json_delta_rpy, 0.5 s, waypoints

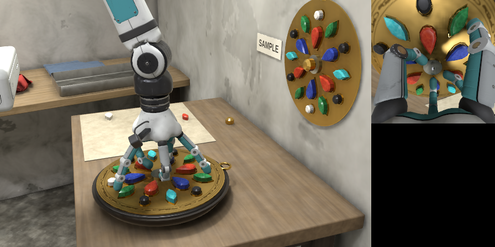R 439 -192 52, 1 0 -100, 5 100 0, 45, tips 0 -31 133, 95 -31 141, 18 25 132, -18 25 133, -98 -31 141. Base. Camera 258 -916 470, 30 88 -38, 94 -33 -3

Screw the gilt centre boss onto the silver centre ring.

{"arm": {"position": {"x": -0.2, "y": -0.5, "z": 31.7}, "grip": 0.30, "thumb": {"thumb_x": 0.0, "thumb_y": 0.2, "thumb_z": -0.1}, "index": {"index_x": 17.2, "index_y": -5.2, "index_z": -12.1}, "middle": {"middle_x": 0.5, "middle_y": 0.9, "middle_z": 0.0}, "ring": {"ring_x": -0.7, "ring_y": 0.8, "ring_z": 0.0}, "little": {"little_x": -13.4, "little_y": -4.4, "little_z": -10.8}}, "base": {"forward": 0.0, "left": 0.2, "turn_left": 0.0}}
